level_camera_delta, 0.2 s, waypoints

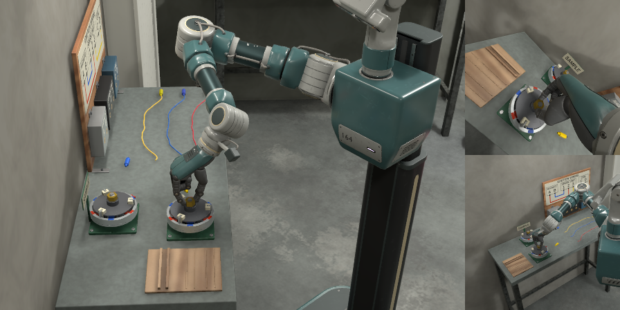R -98 981 1282, 1 100 -1, -96 0 -26, 8, tips 13 29 124, 17 60 125, 7 44 67, -10 40 59, -21 39 54. Base. Camera 1063, 0 55 83, 100 -1 0

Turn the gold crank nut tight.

R500500499500553500492t503515496i501486495m500500498r500501498l500501499 B500500500
